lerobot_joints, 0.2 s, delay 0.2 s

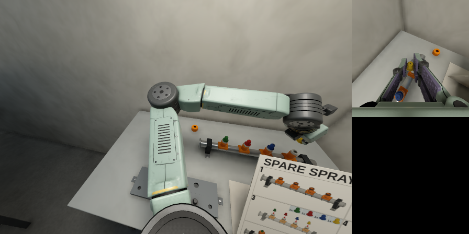R joints -22 107 76 121 102 56 -46, 598 -427 190, 33 -67 -67, -90 -43 -1, 15. Torso joints 615. Base. Camera 240 12 533, 75 11 -65, 15 -99 0
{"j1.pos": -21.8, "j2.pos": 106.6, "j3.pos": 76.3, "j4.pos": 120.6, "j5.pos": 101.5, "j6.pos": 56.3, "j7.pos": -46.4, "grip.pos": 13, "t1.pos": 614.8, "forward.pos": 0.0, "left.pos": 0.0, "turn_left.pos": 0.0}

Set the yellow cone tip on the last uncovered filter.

{"j1.pos": -18.6, "j2.pos": 106.4, "j3.pos": 77.2, "j4.pos": 117.9, "j5.pos": 101.0, "j6.pos": 55.4, "j7.pos": -44.5, "grip.pos": 9, "t1.pos": 614.9, "forward.pos": -0.2, "left.pos": -0.1, "turn_left.pos": 0.0}
